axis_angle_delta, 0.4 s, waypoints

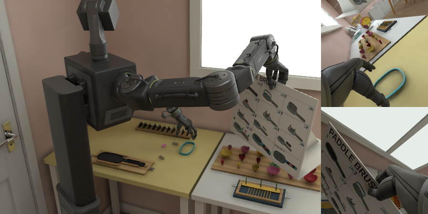R 558 -402 1283, 0 0 -100, 100 0 0, 0, tips 13 31 104, 18 42 106, 4 41 102, -10 37 101, -23 41 92. L 536 88 878, 0 0 -100, -51 86 0, 81, tips 13 7 104, 20 -85 105, 5 -88 105, -9 -33 55, -18 -33 50. Base. Camera -508 -1165 1758, 53 75 -40, 80 -59 -4

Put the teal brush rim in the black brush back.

right position: 0.0 0.0 0.1; rotation: 0.40 0.92 -0.01 0.4; thumb: 0.0 1.7 -0.7; index: -0.2 -0.9 -0.3; middle: 0.0 -0.2 -0.1; ring: 0.1 -0.5 -0.3; little: 0.0 0.0 0.0
left position: 0.0 0.0 -4.1; rotation: 0.70 0.68 -0.21 0.1; thumb: 0.0 0.1 0.0; index: 0.0 -0.2 0.0; middle: 0.0 0.1 0.1; ring: 0.0 0.0 0.0; little: 0.0 0.0 -0.1
base: 0.0 0.0 -0.1
